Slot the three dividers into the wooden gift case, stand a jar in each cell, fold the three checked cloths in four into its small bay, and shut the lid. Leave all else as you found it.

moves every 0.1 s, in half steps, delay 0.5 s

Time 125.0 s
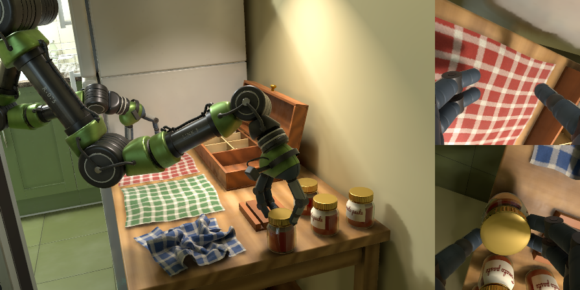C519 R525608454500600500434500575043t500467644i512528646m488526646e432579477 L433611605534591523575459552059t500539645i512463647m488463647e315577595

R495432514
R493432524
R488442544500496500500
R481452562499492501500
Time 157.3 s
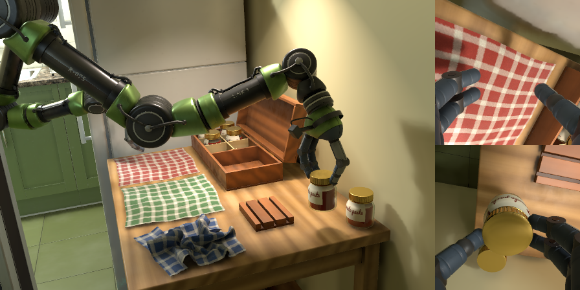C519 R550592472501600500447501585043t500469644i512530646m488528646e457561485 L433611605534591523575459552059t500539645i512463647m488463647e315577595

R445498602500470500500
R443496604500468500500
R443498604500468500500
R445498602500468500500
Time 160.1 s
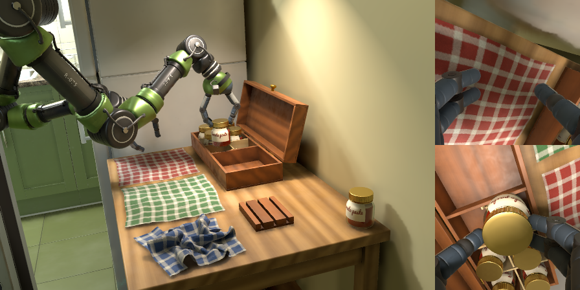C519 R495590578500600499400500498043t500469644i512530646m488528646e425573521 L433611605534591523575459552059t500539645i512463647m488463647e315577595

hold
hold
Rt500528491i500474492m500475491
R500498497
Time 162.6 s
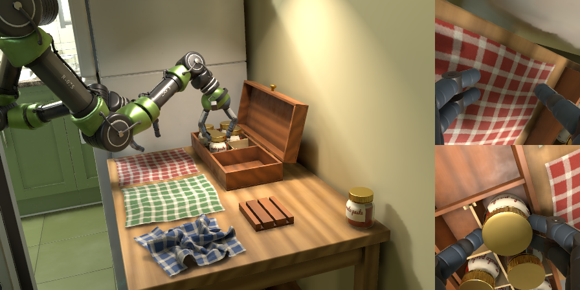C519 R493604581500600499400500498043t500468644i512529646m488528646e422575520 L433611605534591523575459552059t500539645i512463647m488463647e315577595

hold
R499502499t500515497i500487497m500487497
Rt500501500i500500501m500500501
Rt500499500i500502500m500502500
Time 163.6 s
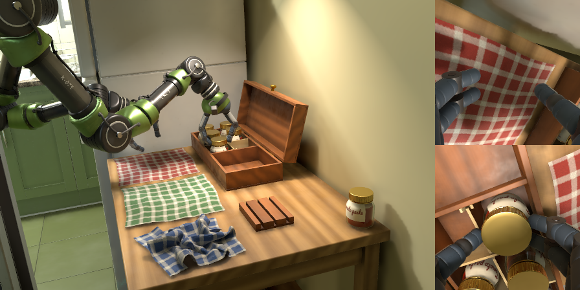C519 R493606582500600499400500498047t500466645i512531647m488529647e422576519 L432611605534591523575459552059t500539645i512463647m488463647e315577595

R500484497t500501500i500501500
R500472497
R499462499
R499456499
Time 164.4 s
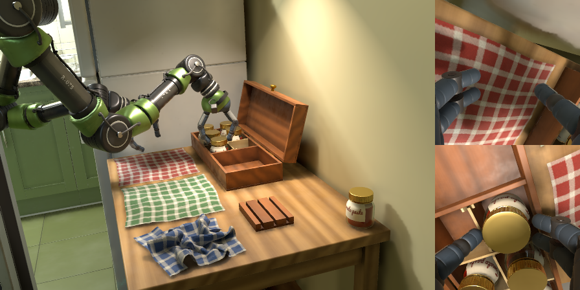C519 R493604581500600499400500498054t500464645i512535646m488535646e422576519 L433611605534591523575459552059t500539645i512463647m488463647e315577595

hold
R497498497
hold
R499498496t500496500i500504500m500504500
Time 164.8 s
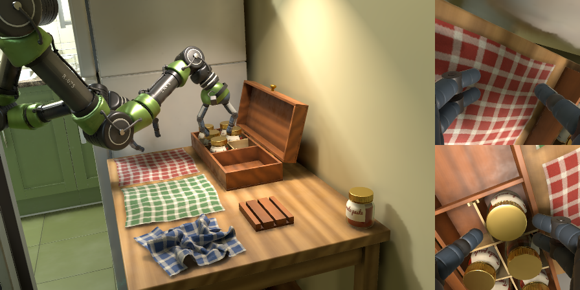C519 R493598581500600499400500498054t500464645i512535646m488535646e423574521 L432611605534591523575459552059t500539645i512463647m488463647e315577595

R503496489
R508492480i500504500m500504500
R518484462t500497500i500503500m500503500
R528480446503502500500
R539478426503508500500
R548480410503512500500
R554484402504520499500
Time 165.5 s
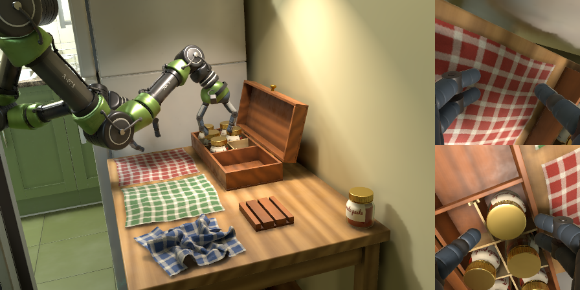C519 R493598581500600499400500498060t500461646i512538646m488538646e423574520 L433611605534591523575459552059t500539645i512463647m488463647e315577595

R557488399504524499500
R557494396504528499500
R557496396504530499500
R557498396506532497500
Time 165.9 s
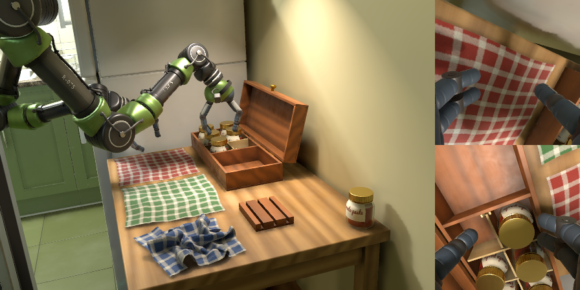C519 R497595574500600500400500499065t500458646i512540646m488540646e425575517 L433611605534591522575459552059t500539645i512463647m488463647e315577595

R558500397506532497500
R558498397506530497500
R558498397506530497500
R560498399506530497500
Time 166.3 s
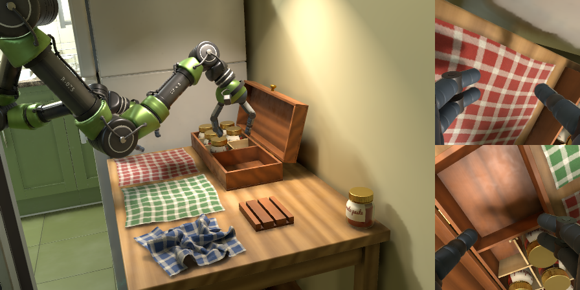C519 R507593558501600503401500511065t500458646i512540646m488540646e428576511 L433611605534591523575459552059t500539645i512463647m488463647e315577595

R560498399506530497500
R562498402506530497500
R565498404504528499500
R570498409504528499500
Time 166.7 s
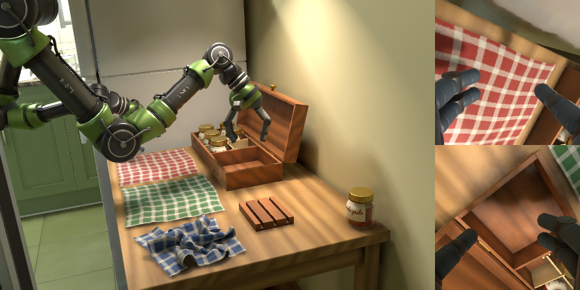C519 R516593541503600506404501529065t500458646i512540646m488540646e431577505 L433611605534591523575459552059t500539645i512463647m488463647e315577595

R572498411503526497500
R575498411504526496500
R577498413503526494500
R577498413503526494500
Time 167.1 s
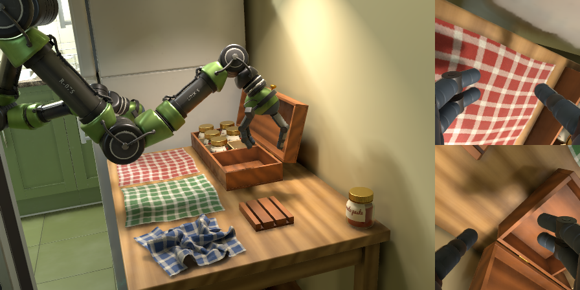C519 R526593525505600509410501544065t500458646i512540646m488540646e436576500 L433611605534591523575459552059t500539645i512463647m488463647e315577595

R577498413503524494500
R577498413504524496500
R575498414504524496500
R574500416504524496500
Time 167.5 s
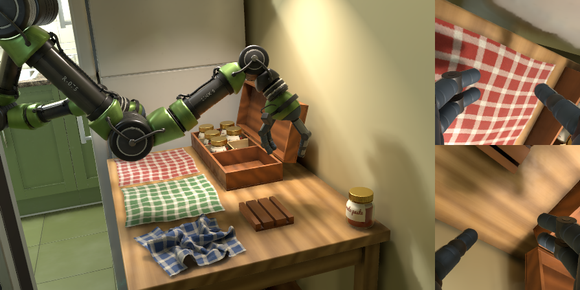C519 R538593510507599510418500558065t500458646i512540646m488540646e443572495 L433611605534591523575459552059t500539645i512463647m488463647e315577595

R573502420501524496500
R568508424501520496500
R561514434501516496500
R549524447
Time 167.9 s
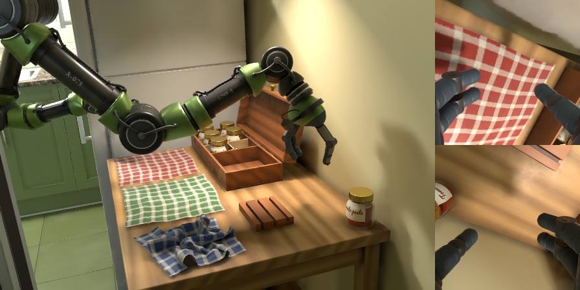C519 R552593496511599511427500569065t500458646i512540646m488540646e452566490 L433611605534591523575459552059t500539645i512463647m488463647e315577595

R538530459
R525534474
R517534483
R507534493
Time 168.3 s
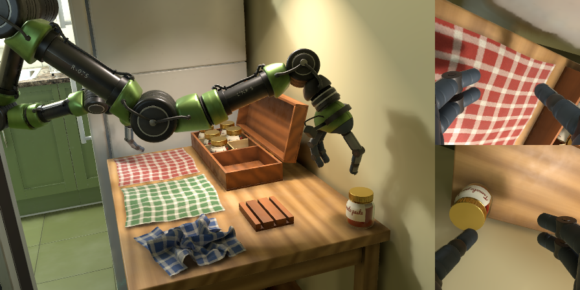C519 R564594482514598511437500578065t500458646i512540646m488540646e461557485 L433611605534591523575459552059t500539645i512463647m488463647e315577595

R501532496
R499528499
R497524500
R499518501
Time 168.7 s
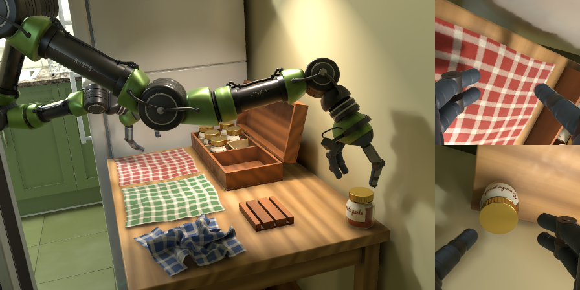C519 R572599475515598511440500580065t500458646i512540646m488540646e466550482 L433611605534591523575459552059t500539645i512463647m488463647e315577595

R499512501500502500500
R497506500
hold
hold
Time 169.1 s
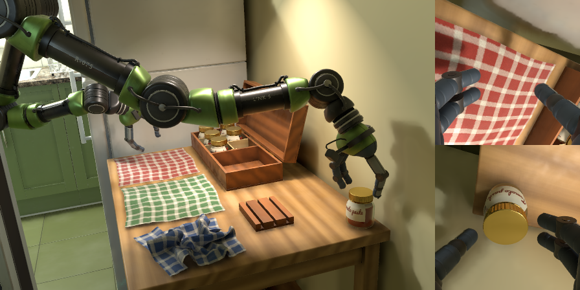C519 R573604473515598511440500580065t500458646i512540646m488540646e467549481 L433611605534591523575459552059t500539645i512463647m488463647e315577595

hold
hold
hold
R499498501
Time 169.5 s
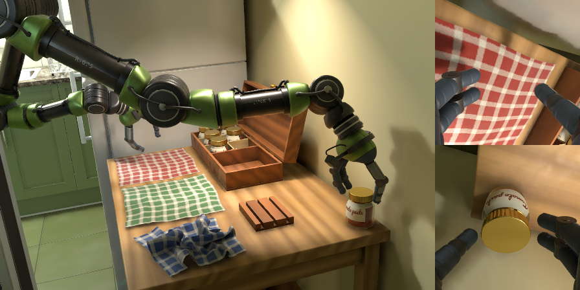C519 R573607474516598511441500580065t500458646i512540646m488540646e467549482 L433611605534591523575459552059t500539645i512463647m488463647e315577595

R497498503
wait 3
Rt500504500i500496500m500496500
Rt500505500i500495500m500495500
Rt500505500i500495500
Rt500505500i500495500m500495500
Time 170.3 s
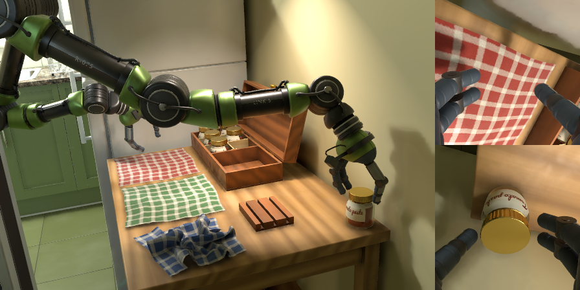C519 R573607474516598511441500581065t500458646i512540646m488540646e467549482 L433611605534591523575459552059t500539645i512463647m488463647e315577595

Rt500505500i500495500m500495500
Rt500501500i500495500m500495500
Rt500499500i500495500m500495500
Ri500495500m500495500
R497496503i500495500m500495500
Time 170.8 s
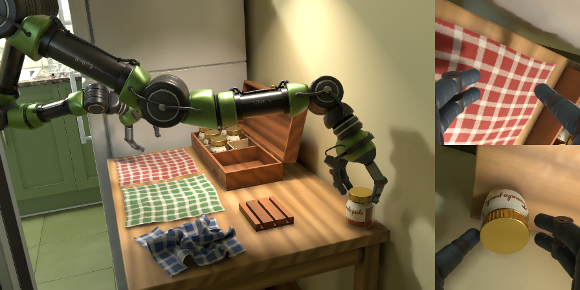C519 R573608474516598511441500581057t500462646i512537646m488537646e467549482 L433611605534591523575459552059t500539645i512463647m488463647e315577595

Ri500495500m500495500
Ri500500501m500495500
Rt500512497i500493498m500493498
Rt500525493i500484495m500485495
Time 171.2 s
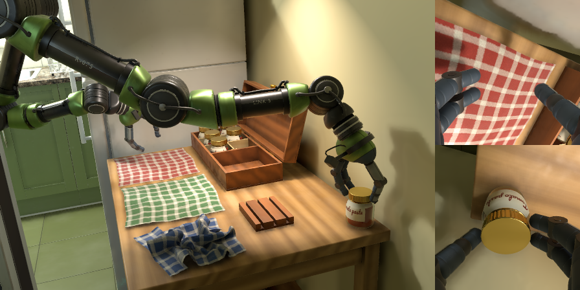C519 R573608474516598511441500581051t500464646i512531646m488531646e467549482 L433611605534591523575459552059t500539645i512463647m488463647e315577595

Rt500533488i500477491m500478492
Rt500531490i500477492
R497496500t500531490i500475492m500476492
hold
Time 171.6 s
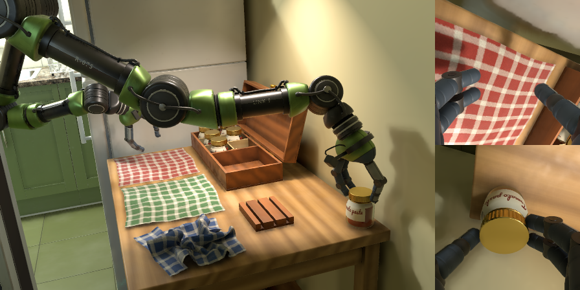C519 R573607474515598511441500581048t500462646i512528647m488527647e467549482 L433611605534591523575459552059t500539645i512463647m488463647e315577595

hold
hold
R497492500
R497484500
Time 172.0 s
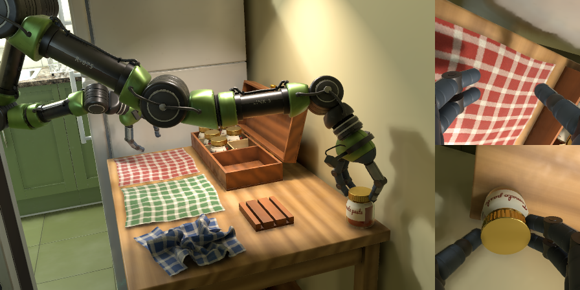C519 R573608474515598511441500581043t500467644i512527646m488527646e467549482 L433611605534591523575459552059t500539645i512463647m488463647e315577595

R497470500
R497456500
R496444501
R494436503
R489432509
R482432519500498500500
R469438531500496500500
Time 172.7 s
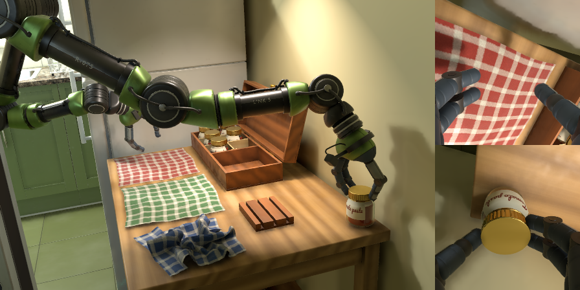C519 R573606474515598511441500581043t500467644i512527646m488527646e467549482 L433611605534591523575459552059t500539645i512463647m488463647e315577595

R455448546500494500500
R443462561500490500500
R433474574500488500500
R426486581500484500500
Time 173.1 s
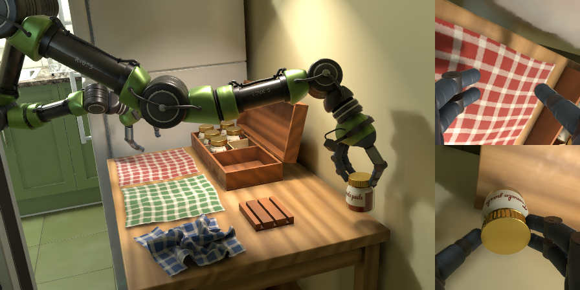C519 R572597474516598511441500581043t500467644i512527646m488527646e467550482 L433611605534591523575459552059t500539645i512463647m488463647e315577595

R420492584500482500500
R418496587500480500500
R418498590501480501500
R418498590500480503500i500475491m500475491
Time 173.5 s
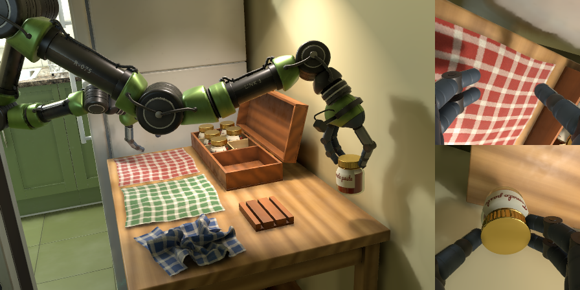C519 R567588481516598511439501579043t500467644i512527646m488527646e463554485 L433611605534591523575459552059t500539645i512463647m488463647e315577595

R419498589500480503500
R419496589500478500500
R419498589500478500500
R425498591500478500500
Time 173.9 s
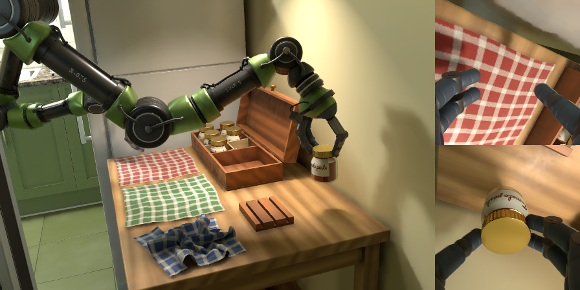C519 R554587494515598513431501573043t500467644i512527647m488527646e454564490 L433611605534591523575459552059t500539645i512463647m488463647e315577595

R430498594501480501500
R440496601501480501500
R450498605501480501500
R459496611500478500500
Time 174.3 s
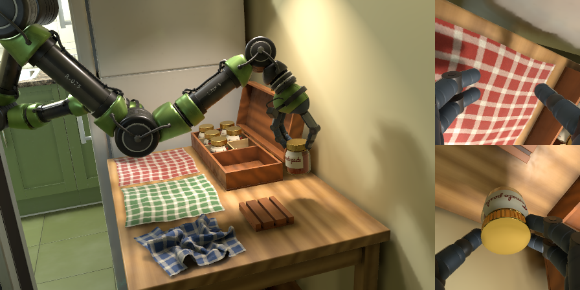C519 R541587509513598514423501564043t500467644i512527646m488527646e445570495 L433611605534591523575459552059t500539645i512463647m488463647e315577595

R465498614500478500500
R466496615500478500500
R467496614500478500500
R467496614500478500500
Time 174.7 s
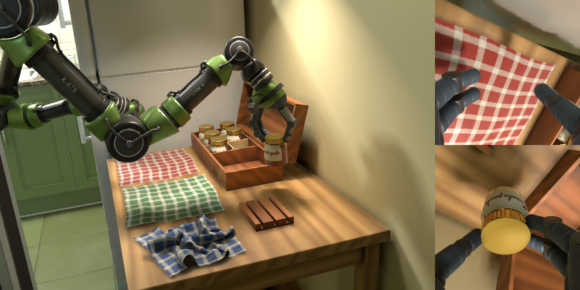C519 R530587525511598516416501555043t500467644i512527646m488527646e438574499 L433611605534591523575459552059t500539645i512463647m488463647e315577595

R467498614500478500500
R467498614503480500500
R467498611503480500500
R469500601503484500500
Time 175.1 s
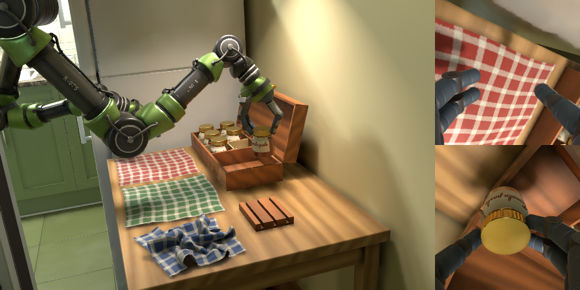C519 R524587543509598516410501544043t500467644i512527646m488527646e436574506 L433611605534591523575459552059t500539645i512463647m488463647e315577595

R474504589500486500500
R478508574500490500500
R481512562t500530491
R484512548
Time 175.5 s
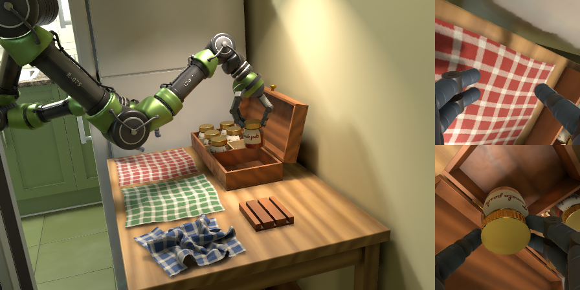C519 R519587562506598517405501533043t500467644i512527646m488527646e435571514 L433611605534591523575459552059t500539645i512463647m488463647e315577595

R486512540
R490508527
R493504518
hold
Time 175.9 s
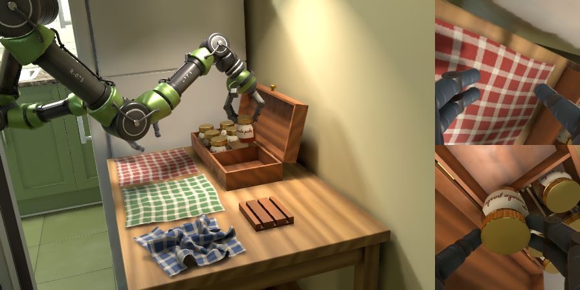C519 R515589578505598518403500524043t500467644i512527646m488527646e435568521 L433611605534591523575459552059t500539645i512463647m488463647e315577595

R497498503501500499500
hold
hold
hold
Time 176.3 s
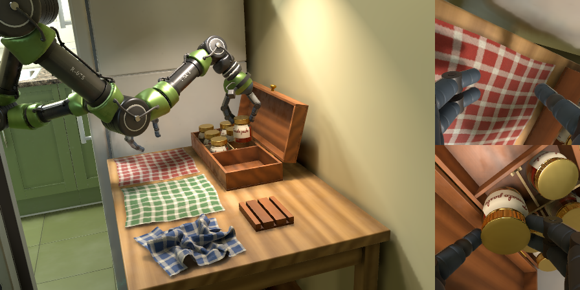C519 R512591586504598518403500523043t500467644i512527646m488527646e434566524 L433611605534591523575459552059t500539645i512463647m488463647e315577595

hold
hold
R500496494
hold
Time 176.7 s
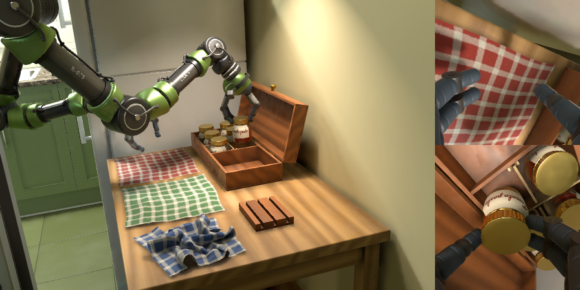C519 R512592587505598518403500523043t500467644i512527646m488527646e434566525 L433611605534591523575459552059t500539645i512463647m488463647e315577595

hold
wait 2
R499504496
R499512496
R499526496
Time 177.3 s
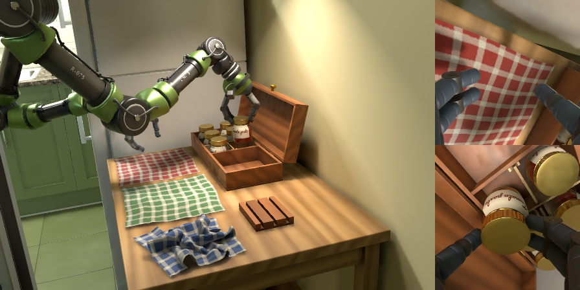C519 R512592587505598518403500523043t500467644i512527646m488527646e434566524 L433611605534591523575459552059t500539645i512463647m488463647e315577595

R499534499
R499542499
R499544499
R497542497
R497536497t500529491m500474490
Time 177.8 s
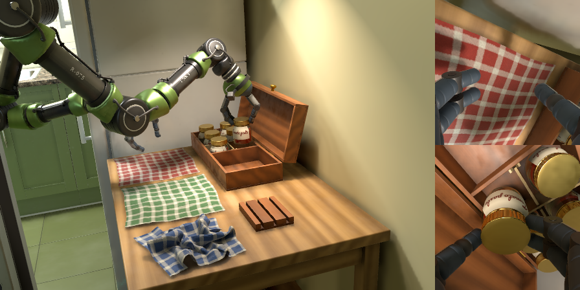C519 R512593587505598518403500523043t500467644i512527646m488527646e434567524 L433611605534591523575459552059t500539645i512463647m488463647e315577595

R497528497
R499520499
R499514499
R499508499
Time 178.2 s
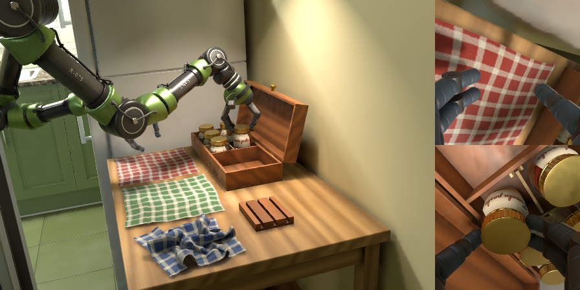C519 R512600587505598518403500523043t500467644i512527646m488527646e433568523 L433611605534591523575459552059t500539645i512463647m488463647e315577595

hold
hold
R497502497t500523495i500481494m500480494
Rt500508499i500493499m500493499
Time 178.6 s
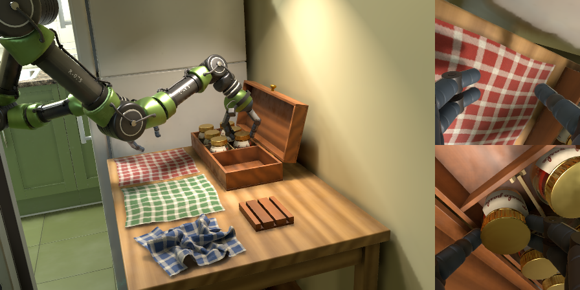C519 R512605587505598518403500523043t500467644i512527646m488527646e432569522 L433611605534591523575459552059t500539645i512463647m488463647e315577595

Rt500499500i500501500m500501500
Rt500499500i500502500m500502500
Rt500498500i500504500m500504500
Rt500498500i500504500m500504500
hold
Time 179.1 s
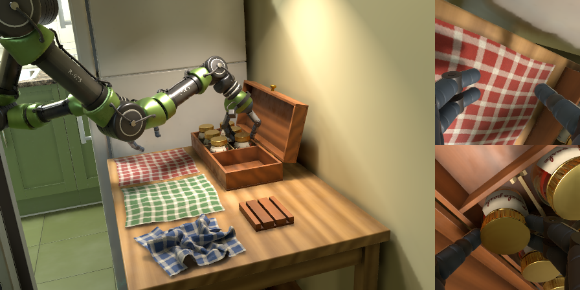C519 R512606587505598518403501523044t500466645i512526646m488526646e432569522 L433611605534591523575459552059t500539645i512463647m488463647e315577595

hold
R500496497i500502500m500502500
R500488497t500502500i500502500m500502500
R500478497t500503500i500503500
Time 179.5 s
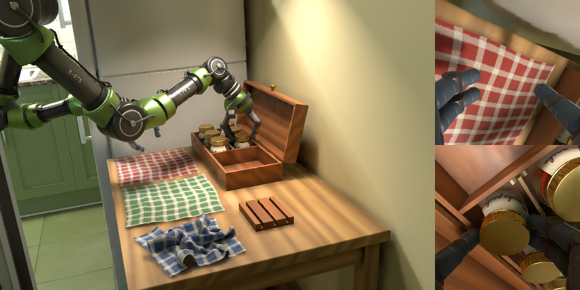C519 R512607587505598518403500523050t500463645i512529646m488529646e431569522 L433611605534591523575459552059t500539645i512463647m488463647e315577595

R499466499t500502500i500504500m500503500
R499458499i500503500
R499458499
R499462499
R499476499
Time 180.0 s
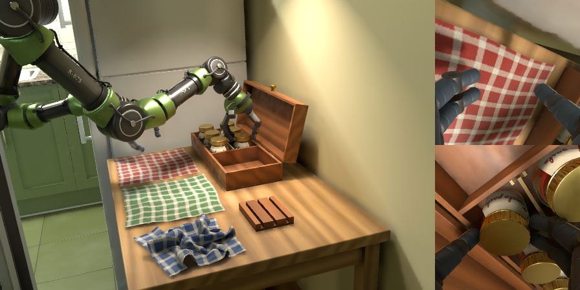C519 R512606587505598518403500523053t500462645i512532646m488532646e431569522 L433611605534591523575459552059t500539645i512463647m488463647e315577595

hold
hold
hold
hold
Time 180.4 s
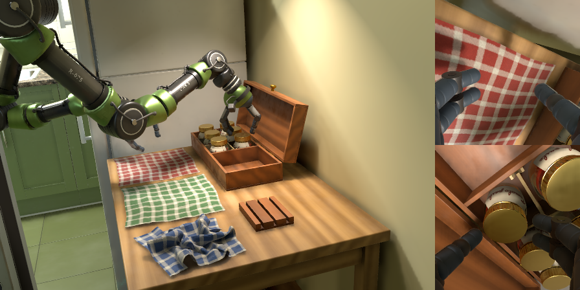C519 R512601587505598519403501523054t500464645i512535646m488535646e432568523 L433611605534591523575459552059t500539645i512463647m488463647e315577595

hold
L500498497 B498502498
L504498496500498500500 B496504495
L507498496500496500500 B494507493
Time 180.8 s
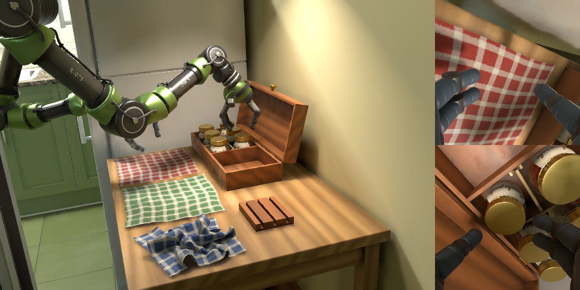C519 R512598587505598518403500523055t500464645i512535646m488535646e433568523 L433611605534591523575459552059t500539645i512463647m488463647e315577595

L508498497 B493508491
L510500496500494500500 B492510490
L513500496 B491511489
L514500494500494500500 B490512488
L516498496501494499500 B489512487
L514498494501494499500 B490511487
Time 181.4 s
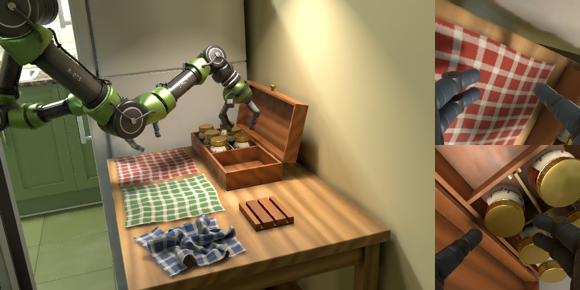C519 R511598586505598518403500525055t500464645i512535646m488535646e431568523 L432611605534591522575459551059t500539645i512463647m488463647e315578596

L513498493500494500500 B490511488
L513498493500494500500 B491510490
L511498494 B493508491
L507498496500496500500 B495506493
